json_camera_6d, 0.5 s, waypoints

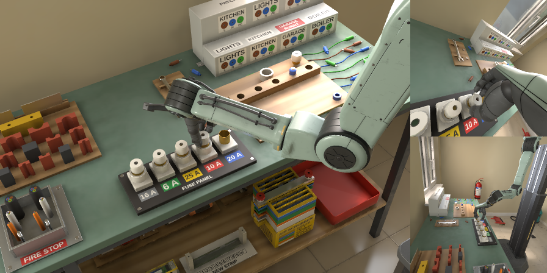R -8 -8 1248, 6 70 71, 33 -69 65, 36, tips 19 28 149, 31 84 150, 8 83 150, -14 51 67. Base. Camera 975, -6 -70 -71
{"arm": {"position": [-0.008, -0.008, 1.248], "rotation": [-0.943, -0.190, 0.273, 0.327, -0.686, 0.650], "gripper": 0.036, "thumb": [0.019, 0.028, 0.149], "index": [0.031, 0.084, 0.150], "middle": [0.008, 0.083, 0.150], "ring": [-0.014, 0.051, 0.067]}, "base": [0.000, 0.000, 0.000]}

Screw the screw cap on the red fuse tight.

{"arm": {"position": [-0.007, -0.011, 1.246], "rotation": [-0.936, 0.290, -0.198, -0.345, -0.656, 0.671], "gripper": 0.035, "thumb": [0.019, 0.029, 0.148], "index": [0.031, 0.083, 0.150], "middle": [0.008, 0.083, 0.150], "ring": [-0.013, 0.049, 0.079]}, "base": [0.000, 0.000, 0.000]}
